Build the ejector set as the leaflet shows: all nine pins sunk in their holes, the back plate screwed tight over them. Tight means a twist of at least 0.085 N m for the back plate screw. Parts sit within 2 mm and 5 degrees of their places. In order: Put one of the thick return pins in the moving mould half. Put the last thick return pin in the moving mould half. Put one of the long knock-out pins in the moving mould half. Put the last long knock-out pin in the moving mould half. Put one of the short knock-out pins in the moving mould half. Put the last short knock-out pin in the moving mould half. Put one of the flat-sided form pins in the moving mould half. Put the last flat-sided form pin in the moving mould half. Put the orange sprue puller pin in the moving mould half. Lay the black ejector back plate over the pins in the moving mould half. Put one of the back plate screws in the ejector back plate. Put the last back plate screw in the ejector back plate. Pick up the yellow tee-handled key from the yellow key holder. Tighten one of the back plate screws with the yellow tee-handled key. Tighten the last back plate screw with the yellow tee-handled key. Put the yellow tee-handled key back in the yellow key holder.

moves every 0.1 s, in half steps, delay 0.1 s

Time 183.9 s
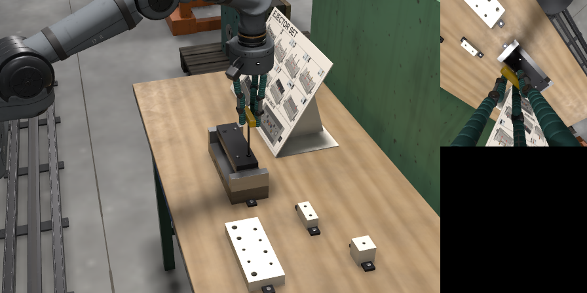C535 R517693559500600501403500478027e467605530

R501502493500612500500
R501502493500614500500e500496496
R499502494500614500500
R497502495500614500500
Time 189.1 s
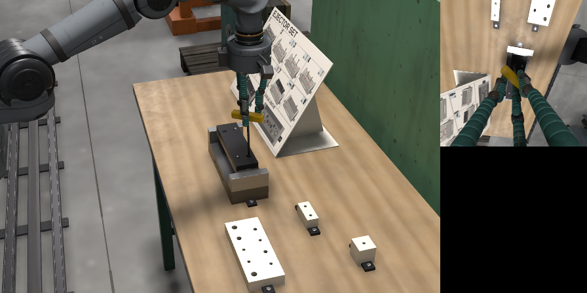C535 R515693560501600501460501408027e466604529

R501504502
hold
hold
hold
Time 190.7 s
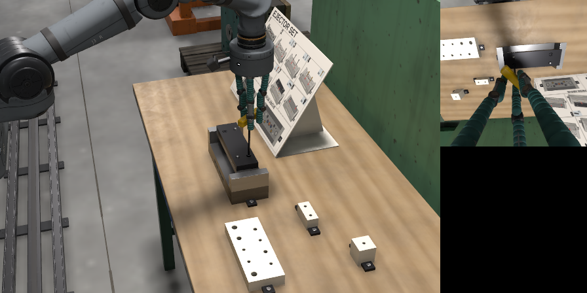C535 R517694558501600501427500568027e467604529

R496500495497614499500
R494500496500614500500
R495500498500614500500
R495500498500614500500
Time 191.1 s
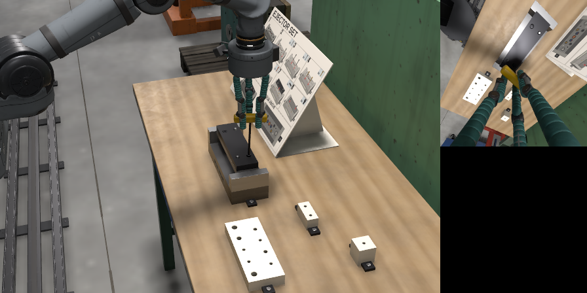C535 R516694557501600501494499600027e466601529

R494500501498614501500
R495500503498614501500
R493500503500616500500
R493500503500616500500
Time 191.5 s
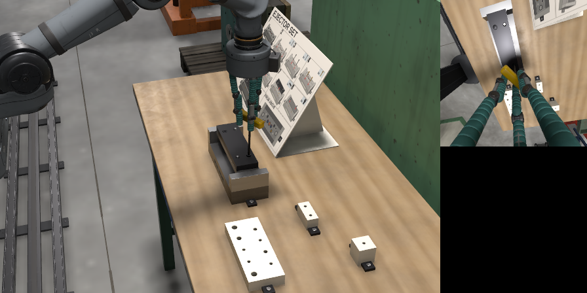C535 R515694557501600501572499569027e465600531

R495500504500614500500
R496500506498614501500
R499500507500614500500
R499500507500610500500
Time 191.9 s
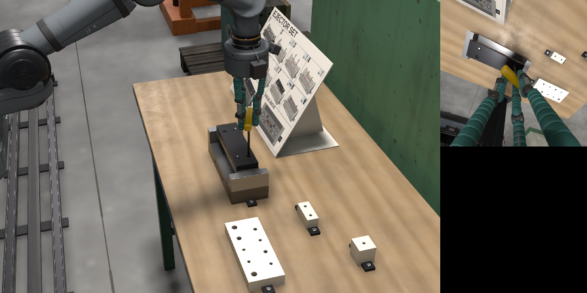C535 R514694558501600500598499478027e464599533

R500500504500594500500
R500498504500572500500
R501494502501542502500
R500486500501510502500
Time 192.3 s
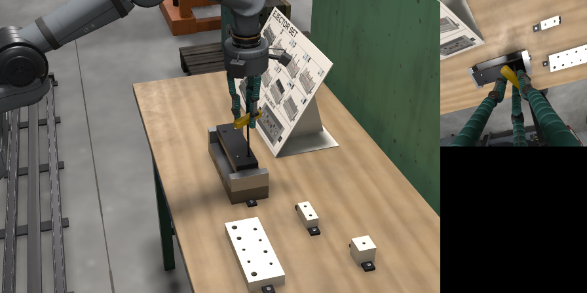C535 R514694559501600500560500420027e463600535

R497484499502472499500
R498488496502442499500
R499494494500416500500
R501498493500396500500
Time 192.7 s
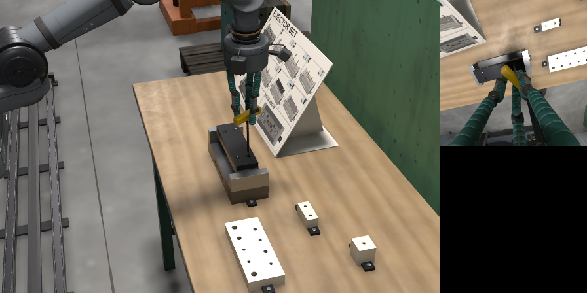C535 R514691559501600501572500431027e463599535

R501500493500388500500
R502500495501386502500
R503500497501386502500
R505500496500388500500
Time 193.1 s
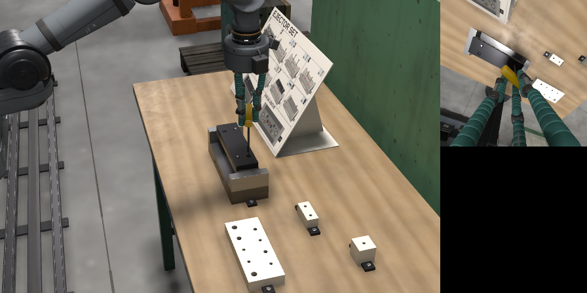C535 R514691557501600500600499495027e464598532

R505500496502386499500
R505498497502388499500
R506500499500386500500
R506500499500386500500
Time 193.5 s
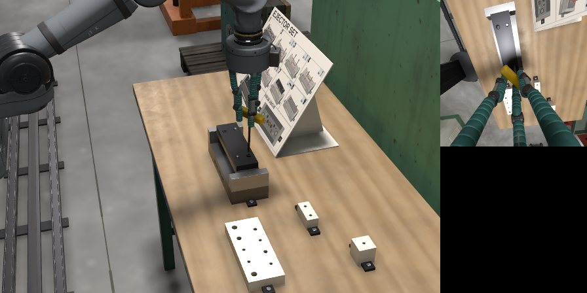C535 R515691557501600501560499580027e465599530

R507500501501386502500
R506500504501388502500
R504500505500386500500
R503500505500386500500
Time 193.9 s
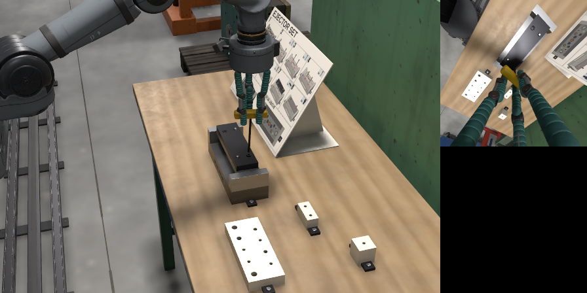C535 R517691557500600501478499598027e467602529

R503498505500386500500
R501500506500384500500
R500500504500386500500
R500500504500386500500
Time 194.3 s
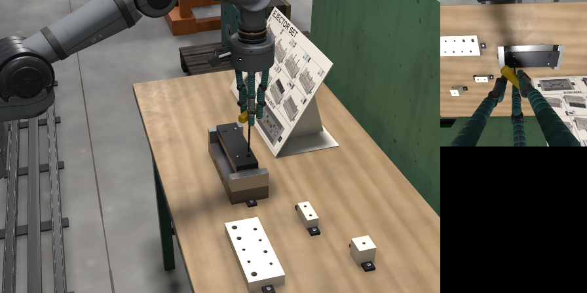C535 R517691558500600501411500546027e467603529

R498500505500386500500
R496500506500386500500
R494500505500388500500
R495498503500390500500
